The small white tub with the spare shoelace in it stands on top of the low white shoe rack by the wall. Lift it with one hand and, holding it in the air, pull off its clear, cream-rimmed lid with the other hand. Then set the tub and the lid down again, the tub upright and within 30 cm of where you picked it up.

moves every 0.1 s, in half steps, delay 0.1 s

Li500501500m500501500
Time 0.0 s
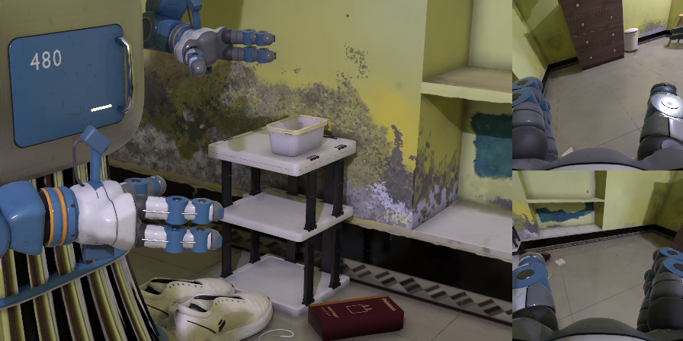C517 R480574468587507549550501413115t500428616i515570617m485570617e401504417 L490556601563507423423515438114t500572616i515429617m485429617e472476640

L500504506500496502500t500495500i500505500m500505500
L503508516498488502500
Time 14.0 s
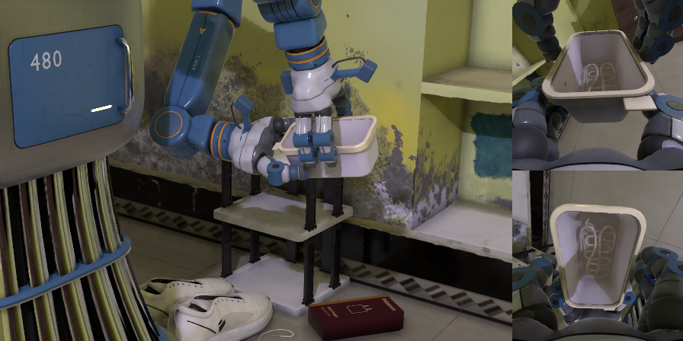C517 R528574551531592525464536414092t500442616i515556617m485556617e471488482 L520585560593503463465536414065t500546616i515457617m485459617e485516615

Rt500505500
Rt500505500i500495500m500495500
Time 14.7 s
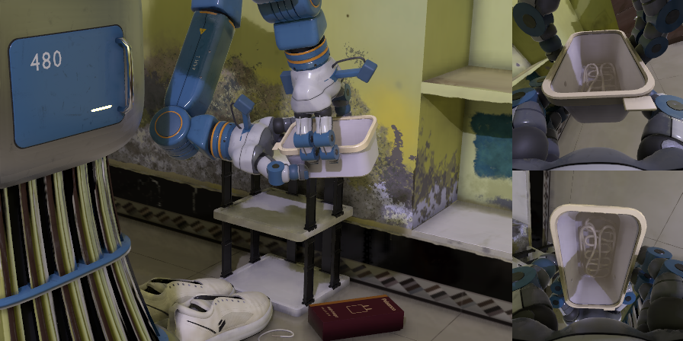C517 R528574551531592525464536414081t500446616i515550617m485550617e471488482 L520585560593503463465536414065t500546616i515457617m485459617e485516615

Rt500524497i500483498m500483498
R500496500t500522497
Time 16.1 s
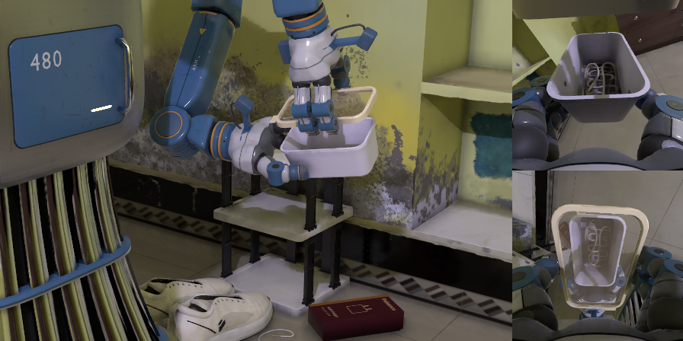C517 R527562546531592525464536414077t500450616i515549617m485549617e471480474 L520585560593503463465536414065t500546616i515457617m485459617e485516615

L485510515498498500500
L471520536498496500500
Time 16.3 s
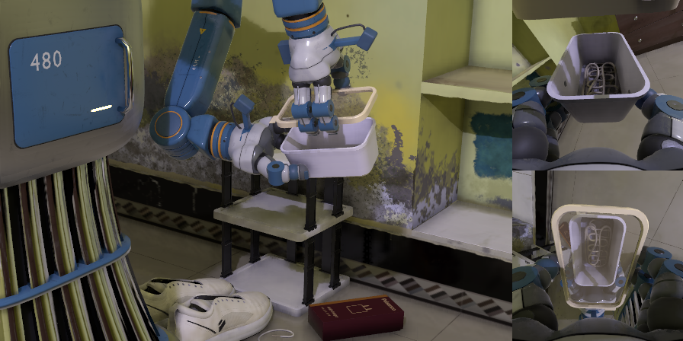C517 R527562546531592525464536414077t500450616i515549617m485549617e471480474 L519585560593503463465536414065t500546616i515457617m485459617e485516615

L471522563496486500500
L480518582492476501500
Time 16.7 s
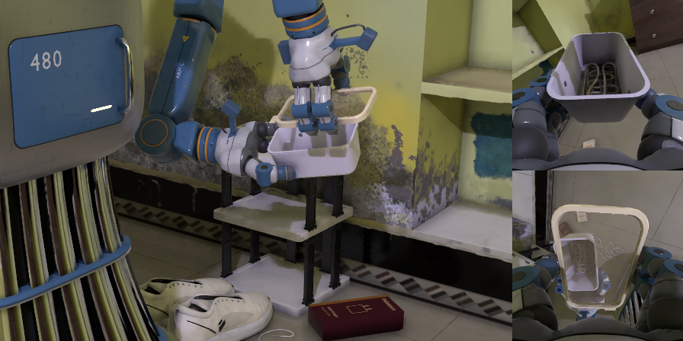C517 R527562546531592525464536414077t500450616i515549617m485549617e471480474 L514590575597503476476532408065t500546616i515457617m485459617e477519619

L500510604488466501500
L500510604488464501500
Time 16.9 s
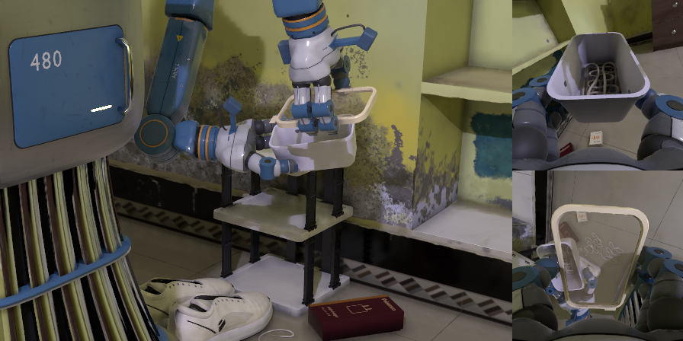C517 R527562546531592525464536414077t500450616i515549617m485549617e471480474 L514591586599503488487528405065t500546616i515457617m485459617e473519622

L500510604488464503500
L500508604490464503500
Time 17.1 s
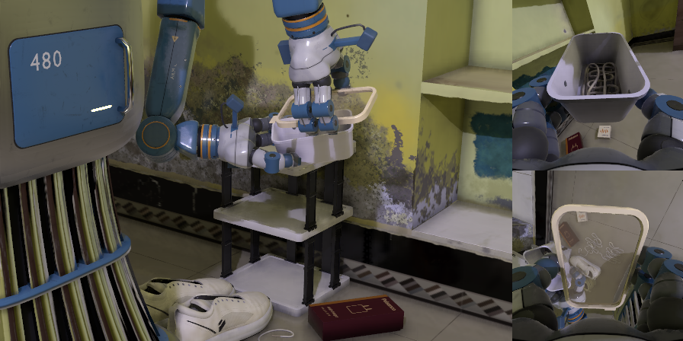C517 R527562546531592525464536414077t500450616i515549617m485549617e471480474 L514592598600503501500523403065t500546616i515457617m485459617e468519624

L500510602490466503500
L500510602488466503500
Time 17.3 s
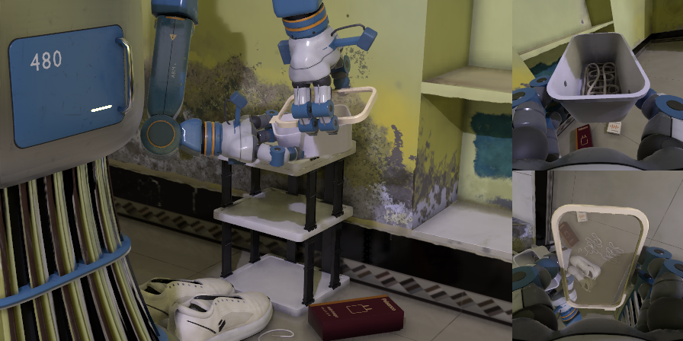C517 R527562546531592525464536414077t500450616i515549617m485549617e471480474 L514593609599504514513520403065t500546616i515457617m485459617e464518627

L502508604488464503500
L502510602488464503500
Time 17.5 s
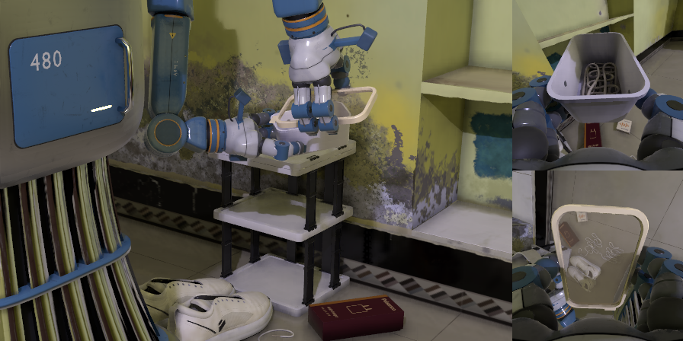C517 R527562546531592525464536414077t500450616i515549617m485549617e471480474 L514594620596506526525515404065t500546616i515457617m485459617e461517628

L500510602488466503500
L500508604490466503500
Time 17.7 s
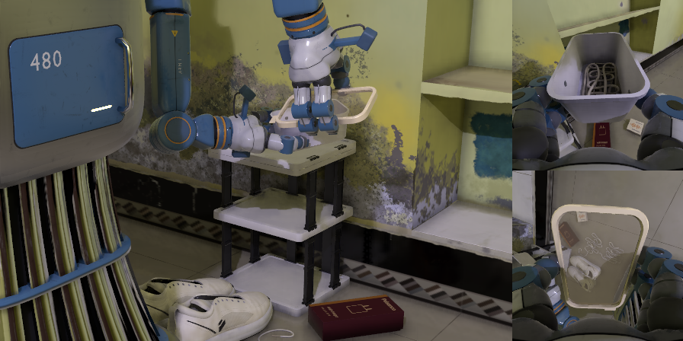C517 R527562546531592525464536414077t500450616i515549617m485549617e471480474 L515596632592509539538511408065t500546616i515457617m485459617e459516630

L502508604490464503500
L502510602488464503500
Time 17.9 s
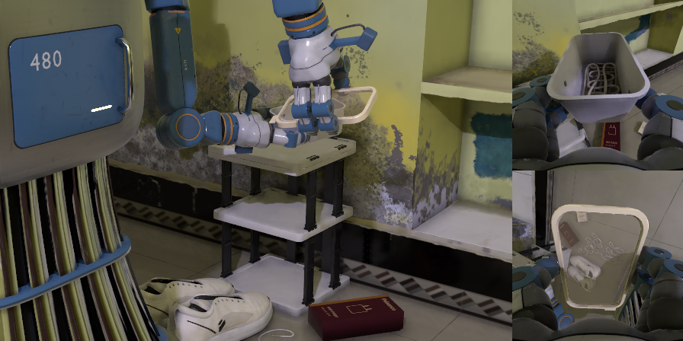C517 R527562546531592525464536414077t500450616i515549617m485549617e471480474 L515596643586511550549508413065t500546616i515457617m485459617e457515631

L500510602488466503500
L502510602488466503500
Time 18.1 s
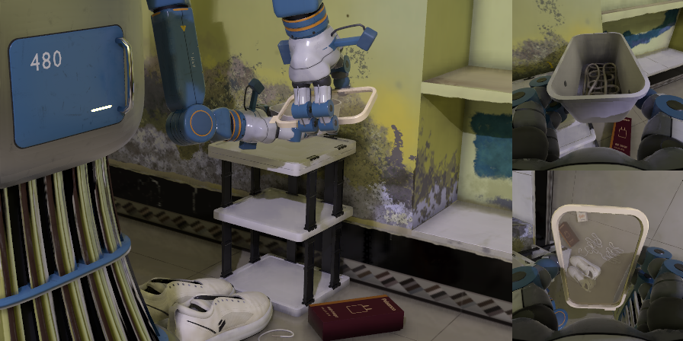C517 R527562546531592525464536414077t500450616i515549617m485549617e471480474 L515598655578514560560505420065t500546616i515457617m485459617e456515631

L502512600488466505500
L503518594488468505500
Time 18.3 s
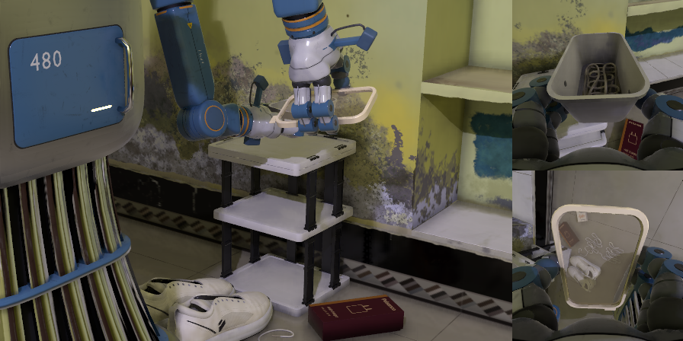C517 R527562546531592525464536414077t500450616i515549617m485549617e471480474 L515599666570518569570502429065t500546616i515457617m485459617e456515631

L506532576492476503500
L508544552496484500500
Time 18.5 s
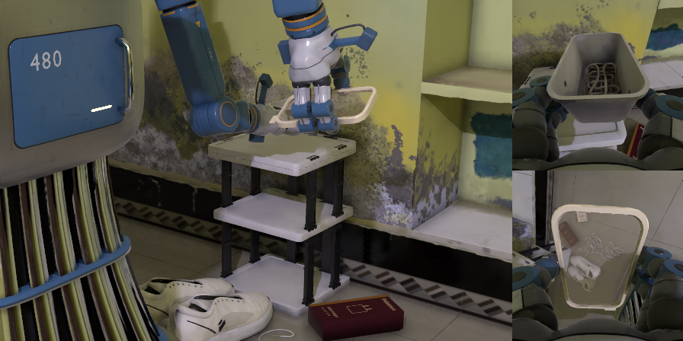C517 R527562546531592525464536414077t500450616i515549617m485549617e471480474 L516601676561521576578501437065t500546616i515457617m485459617e457515631

L508548525
L507542511498498502500
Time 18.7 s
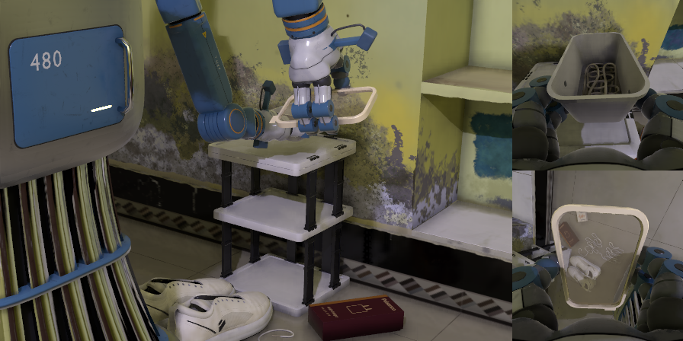C517 R527562546531592525464536414077t500450616i515549617m485549617e471480474 L516605680558522578580500440065t500546616i515457617m485459617e460521626

L506536504
L502530502t500480496m500518495
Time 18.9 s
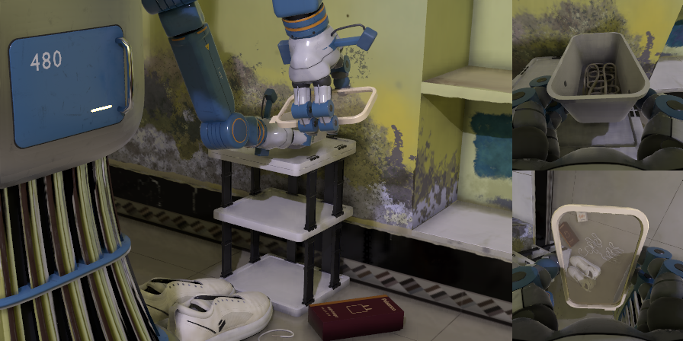C517 R527562546531592525464536414077t500450616i515549617m485549617e471480474 L517611682557523579581500441065t500546616i515457617m485459617e461527620

L492530501498498504500e515542439
L500516500500500502500e517534442
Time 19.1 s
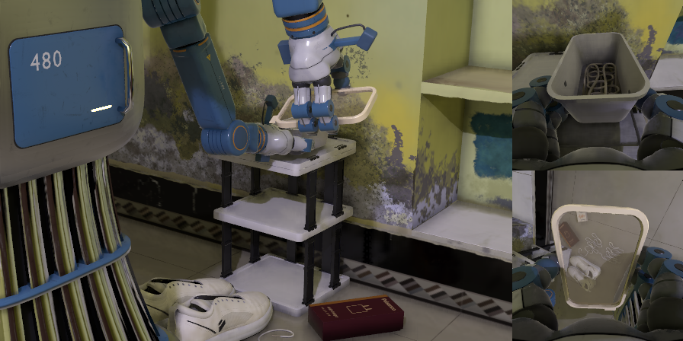C517 R527562546531592525464536414077t500450616i515549617m485549617e471480474 L517614683557524579581500441065t500546616i515457617m485460617e463532614

L512498499502502498500e511520465
L510496497e505506488
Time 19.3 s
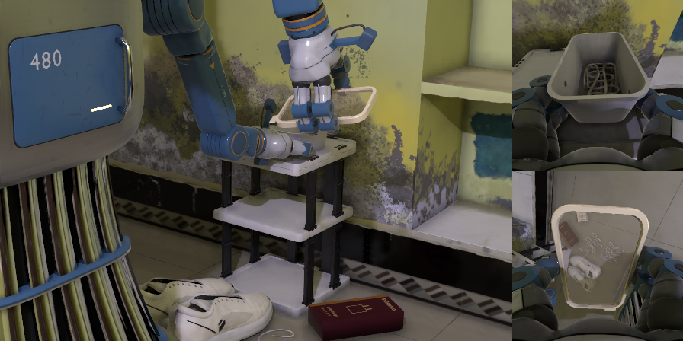C517 R527562546531592525464536414077t500450616i515549617m485549617e471480474 L516615683557524579581501441065t500546616i515457617m485460617e464535607

L502498500e502500498
hold
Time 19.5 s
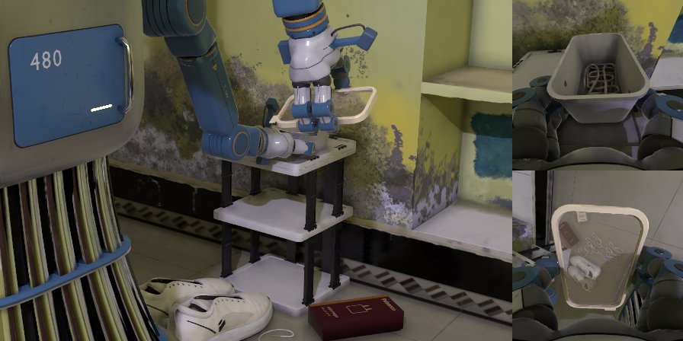C517 R527562546531592525464536414077t500450616i515549617m485549617e471480474 L518615683557523579581500441065t500546616i515457617m485460617e465536606

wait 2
Lt500489499i500509499m500509498
Lt500499500i500501500m500501500
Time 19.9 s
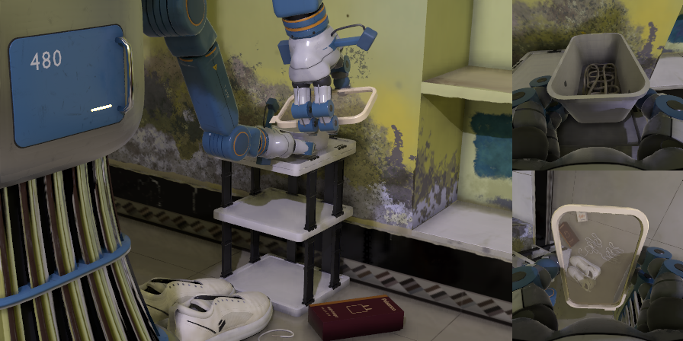C517 R527562546531592525464536414077t500450616i515549617m485549617e471480474 L518615683557523579581500441065t500546616i515457617m485460617e465536606

Lt500501500i500499500m500499500
Lt500501500i500499500m500499500
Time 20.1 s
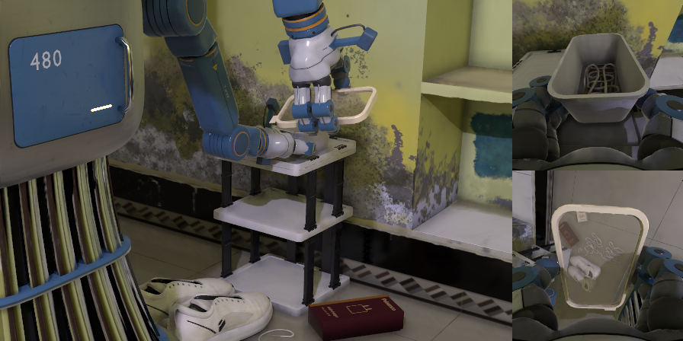C517 R527562546531592525464536414077t500450616i515549617m485549617e471480474 L518615683557523579581500441067t500547616i515456617m485459617e465536606

Lt500502500i500498500m500498500
Lt500502500i500497500m500497500
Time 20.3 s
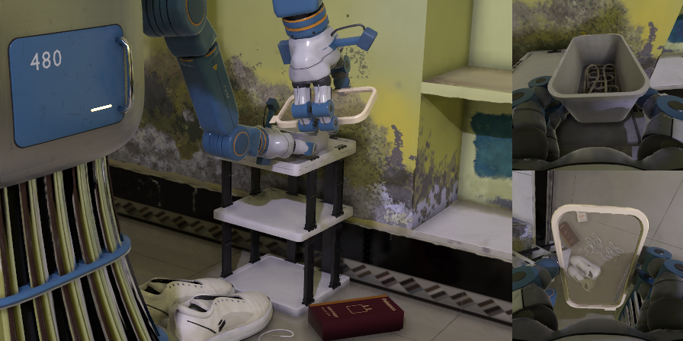C517 R527562546531592525464536414077t500450616i515549617m485549617e471480474 L518615683557523579581500441069t500548616i515455617m485458617e465536606

Lt500508500i500491500m500488500
Lt500513500i500488500m500485500
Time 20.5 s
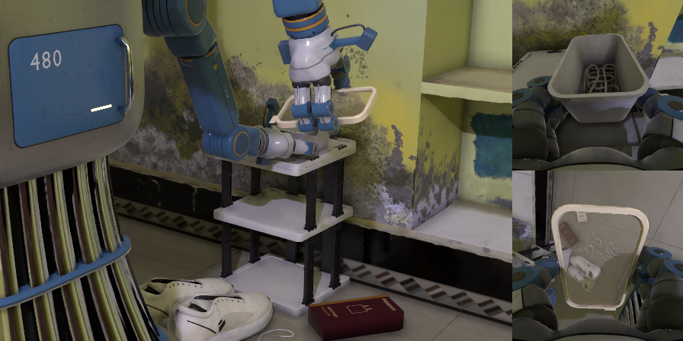C517 R527562546531592525464536414077t500450616i515549617m485549617e471480474 L518615683557523579581500441071t500549616i515454617m485456617e465536606

Lt500510500
Lt500505500
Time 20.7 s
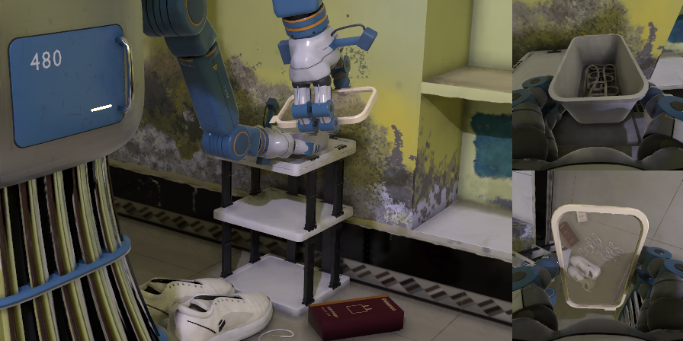C517 R527562546531592525464536414077t500450616i515549617m485549617e471480474 L518615683557523579581500441086t500556616i515447618m485448618e465536606

Lm500497500
hold
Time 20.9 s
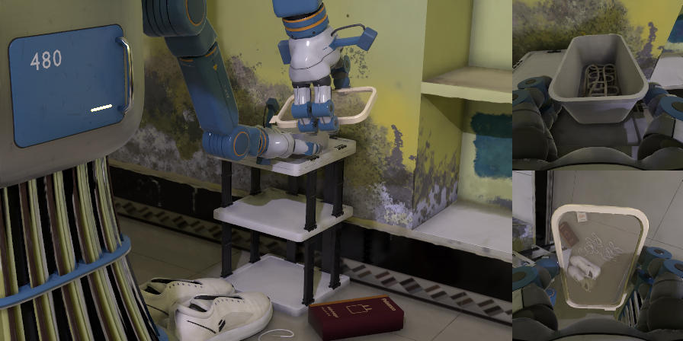C517 R527562546531592525464536414077t500450616i515549617m485549617e471480474 L518615683557523579581500441093t500559616i515443618m485443617e465536606

L496498496
L489492487
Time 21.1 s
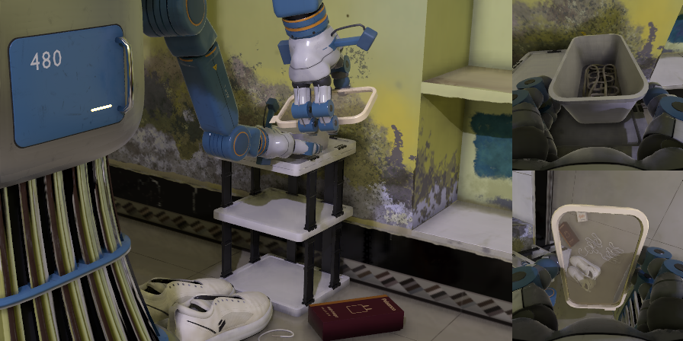C517 R527562546531592525464536414077t500450616i515549617m485549617e471480474 L518615682557523578581501441094t500559616i515443618m485443617e465536606

L482484481e504444570
L475474468e488442571
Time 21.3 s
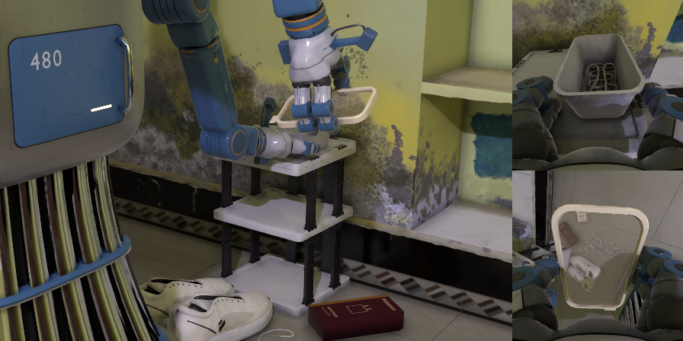C517 R527562546531592525464536414077t500450616i515549617m485549617e471480474 L516614681557523579581501441094t500559616i515443618m485443617e466532612

R500498500 L466464455e470440571
L465456437502506500500e455446564
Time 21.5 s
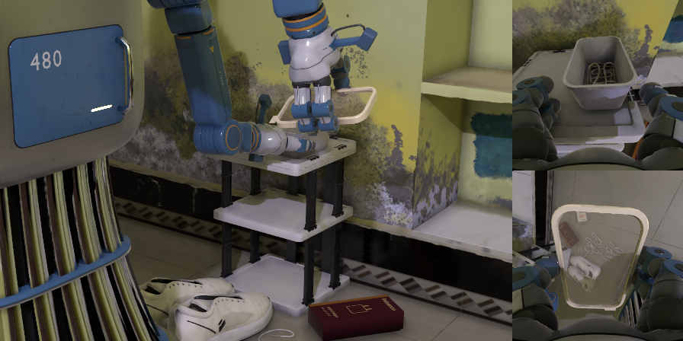C517 R527562546531592525464536414077t500450616i515549617m485549617e471480474 L513611677557523579581501441094t500559616i515443618m485443617e465525619

L470452420506514502500e456456550
L479454409510524503500e474466532
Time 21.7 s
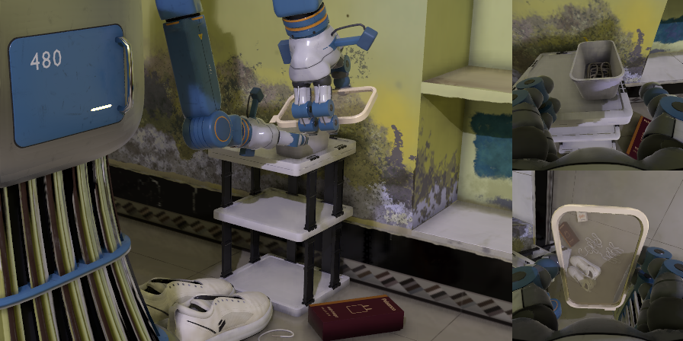C517 R527562546531592525464536414077t500450616i515549617m485549617e471480474 L509606669559523577579502439094t500559616i515443618m485443617e461519627

L486460405512530503500e493478519
L490464402514534503500e503482512
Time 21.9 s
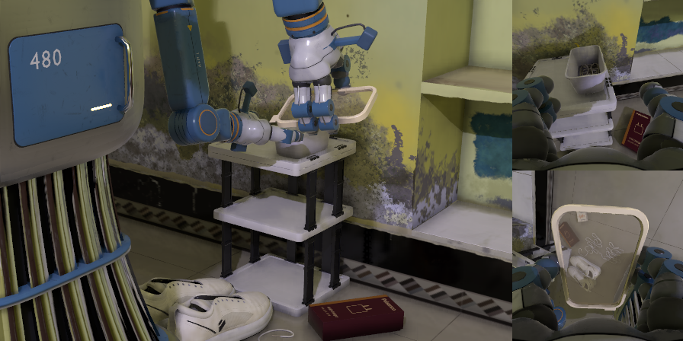C517 R527562546531592525464536414077t500450616i515549617m485549617e471480474 L507602661564522574575504434094t500559616i515443618m485443617e458515631

L492464402514534505500
L492462402514534505500
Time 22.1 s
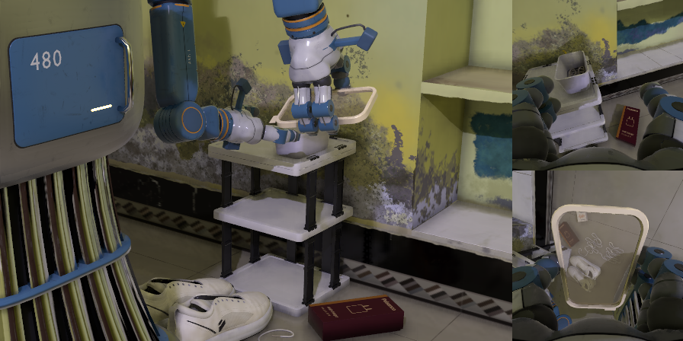C517 R527562546531592525464536414077t500450616i515549617m485549617e471480474 L506597648574519564564510423094t500559616i515443618m485443617e458513632

L492464400514536503500
L492464400514536503500
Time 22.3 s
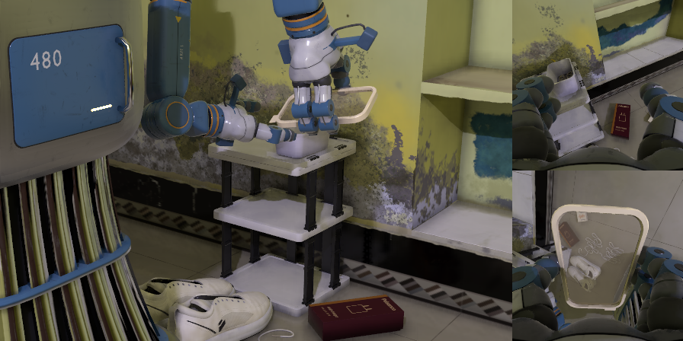C517 R527562546531592525464536414077t500450616i515549617m485549617e471480474 L505593637581518555553515417094t500559616i515443618m485443617e460511633

L492464400514534505500
L492464402514534505500e510492501
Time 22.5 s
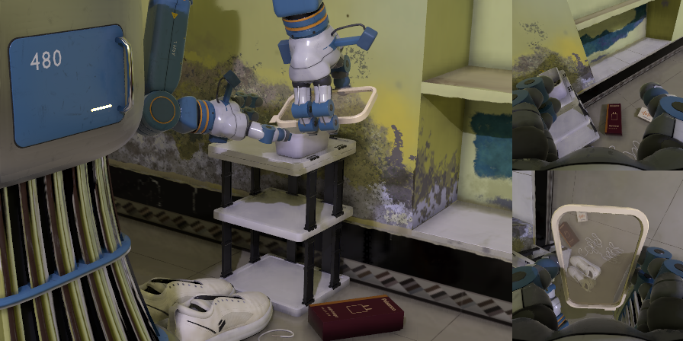C517 R527562546531592525464536414077t500450616i515549617m485549617e471480474 L504589627588516545542521411094t500559616i515443618m485443617e462509633

L492464402514534505500e502494502
L492464400514534505500e498494504
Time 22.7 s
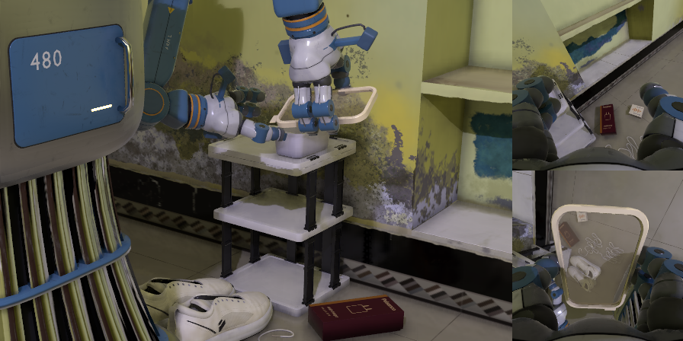C517 R527562546531592525464536414077t500450616i515549617m485549617e471480474 L503585616592517535530526408094t500559616i515443618m485443617e464508633

L494464398512536503500e506494502
L492464400512536503500e524496494
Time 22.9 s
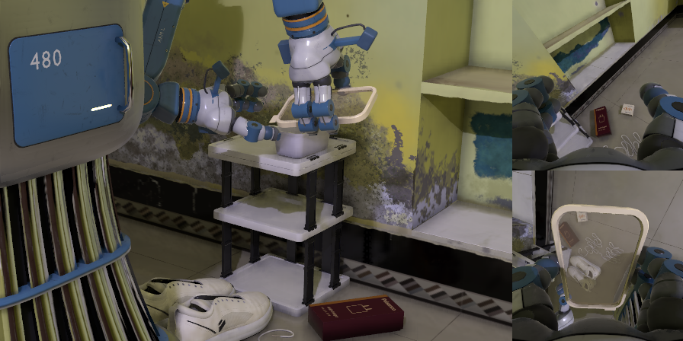C517 R527562546531592525464536414077t500450616i515549617m485549617e471480474 L502581605596517524518531407094t500559616i515443618m485443617e464508633

L492464400514536505500e539494489
L494464402514534505500
